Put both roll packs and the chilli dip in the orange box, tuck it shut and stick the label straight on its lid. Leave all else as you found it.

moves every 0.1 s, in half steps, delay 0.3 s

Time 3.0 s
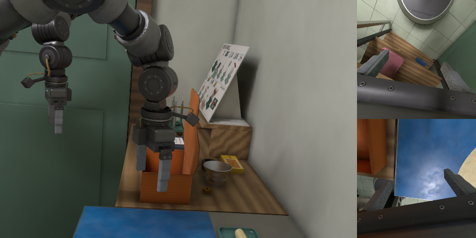C513 R489574440500600500547500412110e456474397 L409573521500600500453500588110e404473575

hold
R500496500 L500496500
R500484500e500486500 L500486500e500486500
R500470500e500470500 L500470500e500470500
R500454502e500456500 L498454500e500456500
R498444500e498448500 L498444500e496448502
R498442500e496448500 L500444502e496446502
R498450500e498452500 L500450500e498450502
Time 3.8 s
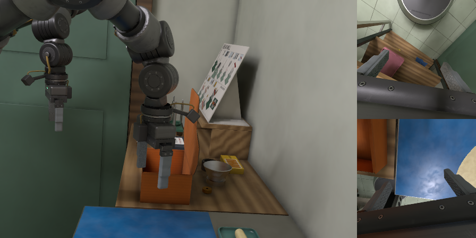C513 R490571440500600500547500412110e456471397 L409570521500600500453500588110e403470575

R500456500e500456500 L500454500e500454500
R500456500e502456500 L500456500e500456500
R500456500e502454500 L500456500e500456500
R498454500e500454500 L500454500e500454500
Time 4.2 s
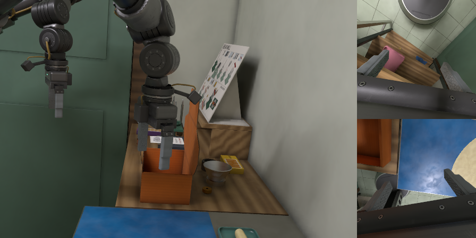C513 R489561440500600500547500412110e455461397 L409560521500600500453500588110e403460575

R500454500e500454500 L500452500e500454500
R500454502e502456500 L500456500e500456500
R500456502e502456500 L498458500e502456500
R500460500e502456500 L500462500e504458498
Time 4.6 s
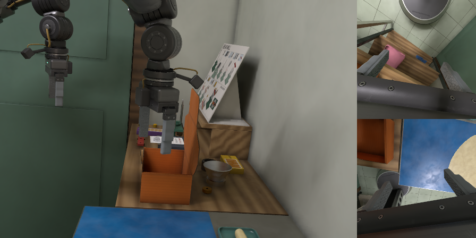C513 R489552440500600500547500412110e455452397 L409551521500600500453500588110e403452575

R500470500e504464500 L500470500e506466499
Re504480500 L500484500
R500496500
hold
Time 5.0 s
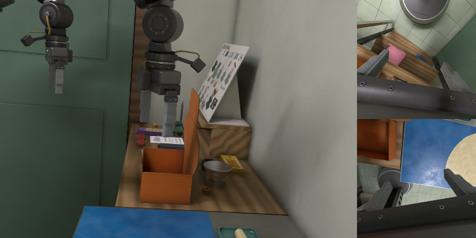C513 R490543440500600500547500412110e456444397 L409543521500600500453500588110e403443575

hold
hold
hold
B501500497
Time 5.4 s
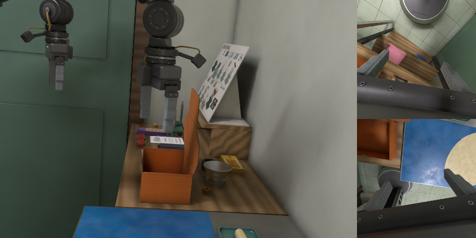C513 R490542440500600500547500412110e456441397 L409541521500600500453500588110e404441575

B506500488
B513500473
R502502498 B521499458
B526499445
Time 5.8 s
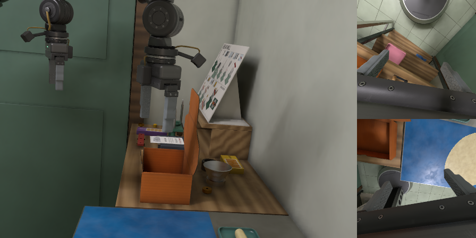C513 R489542439500600500546500411110e456441396 L409541521500600500454500589110e406441574

R502502496 B531498436
B534498431
R498498498 L498500498 B536498426
R500500498 B535498429
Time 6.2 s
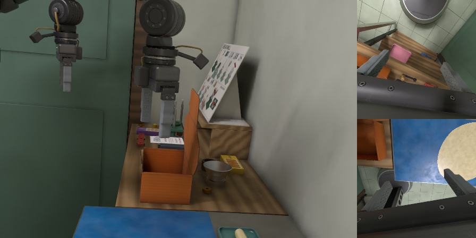C513 R490542426500600500536500407110e452441387 L419541516500600500464500593110e421441570

B534498430
B530498439
B524499449
R498498502 L496498502 B518499463
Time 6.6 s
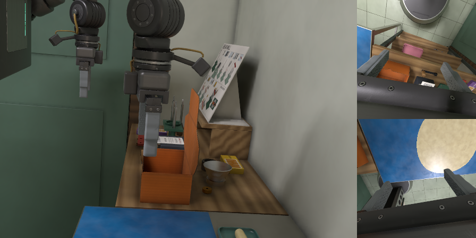C513 R487542400500600500516500401110e442441370 L437541503500600500484500599110e450441555

R497496506 B511499477
hold
R499496506 L497498506
hold
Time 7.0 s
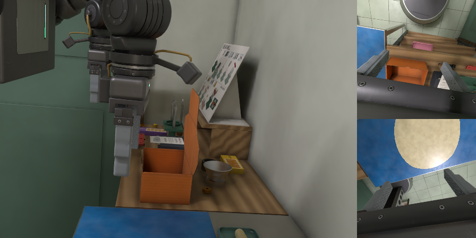C513 R482542381500600501500501400110e432441360 L449541491499600500500500600110e469441541

hold
hold
L506492503500496500500 B500500500
L513484513500492500500
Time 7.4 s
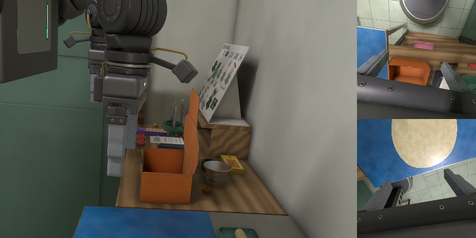C513 R481542381500600500499500400110e431441359 L449541491500600500501500600110e470441540

L531482531500482500500
L548490549500472498500
L565496560500464498500
L572498565500460498495
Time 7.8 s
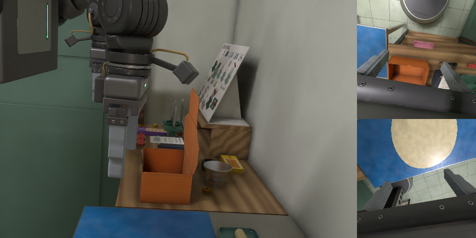C513 R481542380500600500499500400110e431441359 L451539492500600500498500600110e471439544

L574498565500458498500
L572500565500458498491
L574502565500458498500
L577504563500458498496
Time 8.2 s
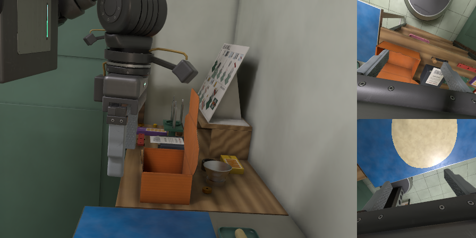C513 R481542381500600500499500400110e431441359 L463538503501600500474500596105e473440559

L581506562500458498500e499510558
L581508558498458496496e497512550
L583512554498458496500e500516544
L584514552498458496496
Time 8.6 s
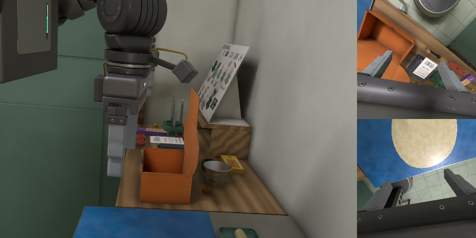C513 R481542380500600500499500400110e431441359 L476538514501600500451500587097e473442570

L586518550498458496500
L588522548498458496495
L593530543498458496500
L593536541498458496500
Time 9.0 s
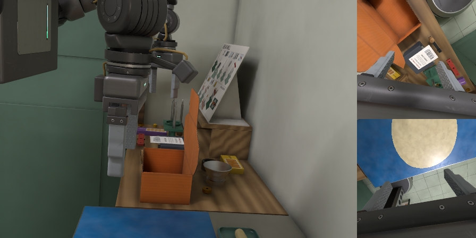C513 R481542380500600500499500400110e431441359 L492541525503600500428502569089e473446579

L593546535496458496500
L593552533497458494500
L596562527497458494500
L596568523497460494500
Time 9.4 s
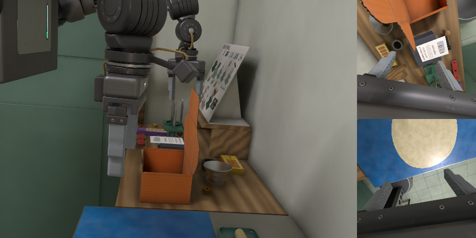C513 R481542381500600500499500400110e431441359 L510546534505600500411504546084e476453582

L595574517497462494500
L591574514497464494500
L581570511497468494500
L564558508496474496500
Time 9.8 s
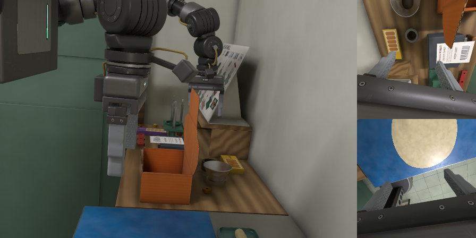C513 R481542381500600500499500400110e431441359 L531559540508600499402508516084e481468575

L542548504496484496500
L522538500498492496500
L508522497
hold
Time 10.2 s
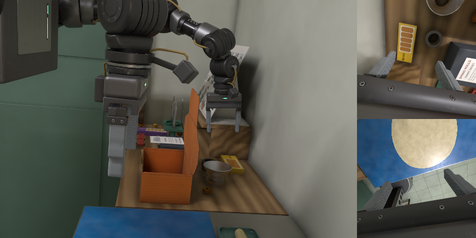C513 R481542380500600500499500400110e431441359 L544571543510599499401510497084e483479567

L500500498500500500500
hold
hold
L500500500
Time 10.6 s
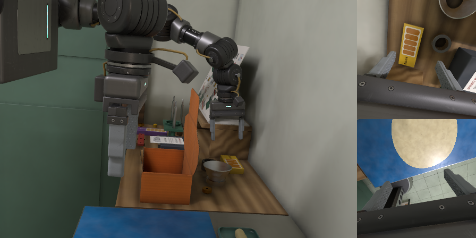C513 R481542381500600500499500400110e431441359 L547576543512599499401512493084e484484563

L504512502498500500500
L507530507496500500500
L511552511492498499503
L515564511492498497500
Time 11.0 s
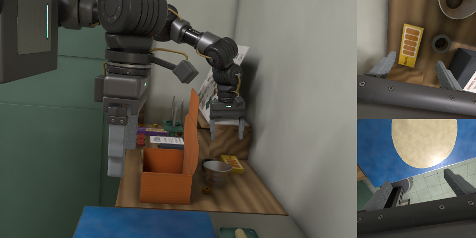C513 R481542380500600500499500400110e431441359 L547576543512599499401512493084e484485563

L515568509492500497500
L512558503496500498500
L508548501
L506540497
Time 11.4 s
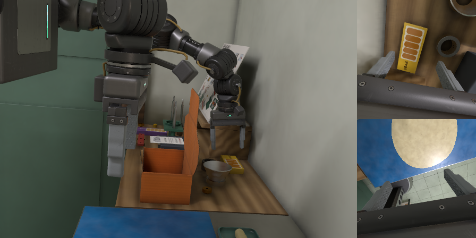C513 R481542381500600500499500400110e431441359 L550586545512599494401512492087e483492562

L506532497
L504526498
L502518500
L502510500
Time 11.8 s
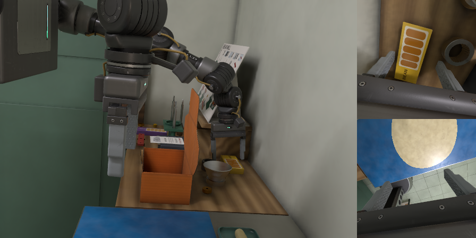C513 R481542380500600500499500400110e431441359 L551596545513599493401512492087e481506553

hold
hold
hold
L500500502500500500460
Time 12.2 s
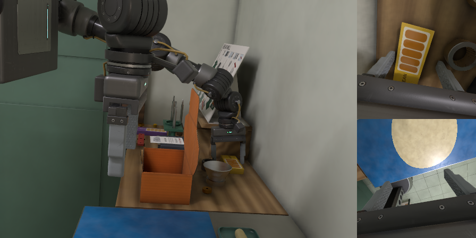C513 R481542381500600500499500400110e431441359 L552599544513599493401512492087e480509551

L500500502500500500460
L500500502500500500460
L498500500500500500460
L498500500500500500460
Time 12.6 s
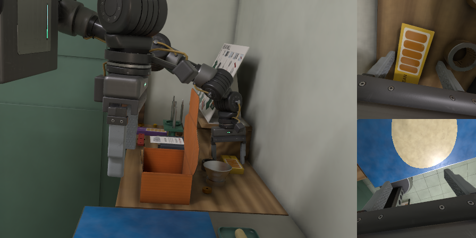C513 R481542380500600500499500400110e431441359 L552599544513599493401512492083e480509551

L500500500500500500490
L500500500500500500490
L500500500500500500490
hold
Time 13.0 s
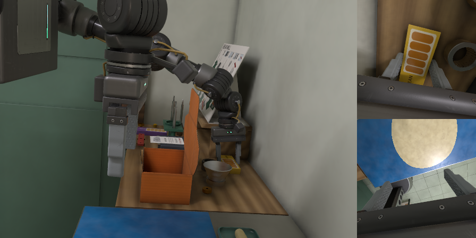C513 R481542380500600500499500400110e431441359 L552599544513599493401513492055e480509551

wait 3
L500476502
L498450500
L496420498
L488408495498500502500
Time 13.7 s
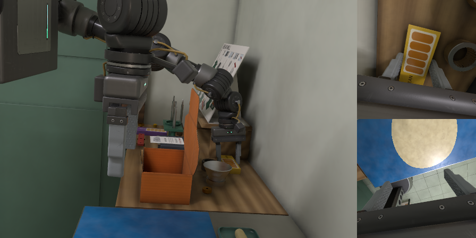C513 R481542380500600500499500400110e431441359 L552599544513599493401512492055e480509551

L479394488494502501500
L466386479492502499500
L458384474492502499500
L452386472490502499500
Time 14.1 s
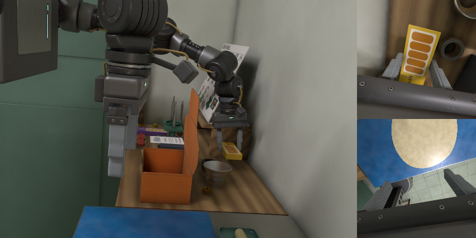C513 R481542380500600500499500400110e431441359 L551584544513599493401513492055e483495560

L442394473490502501500
L432402476492502501500
L415416482494502501500
L399432487494500501500
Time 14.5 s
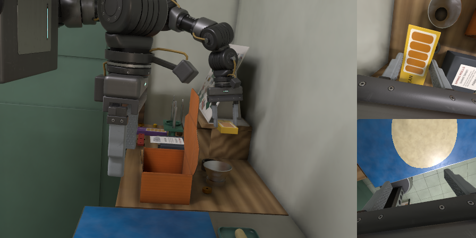C513 R481542381500600500499500400110e431441359 L543562539515598487401514492055e482476576

L388452494496500504500
L382468499
L378488499499500506500
L376500491499500506500
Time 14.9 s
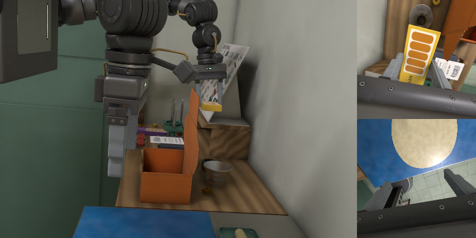C513 R481542380500600500499500400110e431441359 L526546535515597483401514492055e477465590

L386516472501500508500
L402530449503500510500
L433544422505500511500
L463552404507500509500
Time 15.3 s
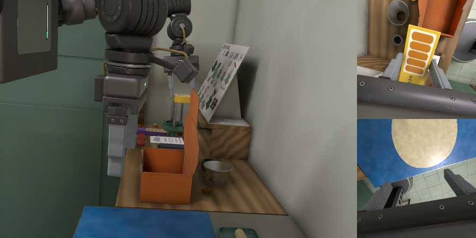C513 R481542381500600500499500400110e431441359 L503543534513597482401512493055e472462601

L488558394507500509500
L504558394507500509500
L513558397505500507500
L515556399506500505500
